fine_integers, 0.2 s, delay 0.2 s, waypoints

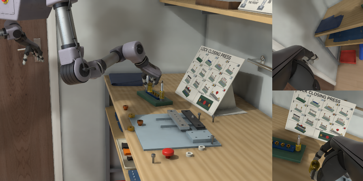R 450 -360 132, 19 27 -94, 76 -65 -3, 9, tips 15 29 124, 22 62 125, 5 45 63, -12 43 55, -28 40 51. L 320 340 175, 0 0 -100, -100 0 0, 96, tips 15 12 123, 26 -105 124, 5 -106 125, -16 -106 122, -40 -102 103. Base. Camera -966 -1361 589, 76 59 -27, 61 -79 1
44958,-36019,13172,-26693,-12300,-4363,942,1481,2937,12399,2183,6247,12511,500,4511,6292,-1176,4262,5534,-2775,4017,5051,31999,34023,17475,-22188,22186,27,9600,1502,1200,12308,2592,-10545,12443,500,-10621,12529,-1612,-10637,12167,-3973,-10204,10318,0,0,0

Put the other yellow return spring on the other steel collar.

52687,-29968,15562,-26237,-13075,-4272,0,1599,3998,12135,2087,5199,12163,500,4438,6370,-1155,4183,5588,-2716,3868,5212,32040,33978,17501,-22203,22204,0,9600,1500,1195,12309,2592,-10541,12444,500,-10617,12531,-1612,-10639,12166,-3972,-10202,10319,34,5,4
